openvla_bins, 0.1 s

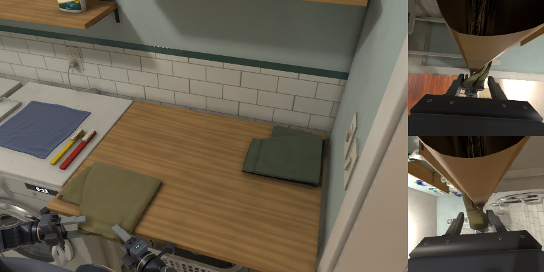R -267 309 1084, -73 -46 50, -2 75 66, 56. L -383 289 1116, 99 -11 7, -4 -77 -64, 56. Base. Camera 927, -1 -77 -64

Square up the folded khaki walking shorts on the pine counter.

128 128 127 128 128 128 111 128 127 127 127 128 128 111 128 128 128
